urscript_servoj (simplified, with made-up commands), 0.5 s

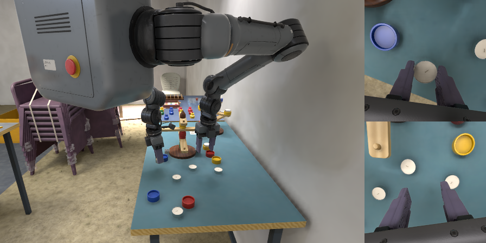R joints 94 34 -126 114 -50 -13 -66, 407 -148 924, 9 11 -99, 77 -64 0, 50. L joints 80 14 -123 112 -55 -29 -37, 317 38 862, 12 -9 -99, -64 -77 -1, 37. Torso joints 517. Base. Camera -364 -499 1336, 81 49 -33, 52 -85 1
right: servoj([1.6386, 0.5932, -2.1953, 1.9857, -0.8725, -0.2301, -1.1541])
right: rq_move(120)
left: servoj([1.3932, 0.2439, -2.1450, 1.9522, -0.9579, -0.5028, -0.6411])
left: rq_move(156)
set_torso([0.517])
set_base([0.000, 0.000, 0.0000])

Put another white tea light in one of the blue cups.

left: servoj([1.4582, 0.3810, -2.1423, 1.8850, -0.9027, -0.3821, -0.8398])
left: rq_move(166)
set_base([0.000, 0.000, -0.0002])
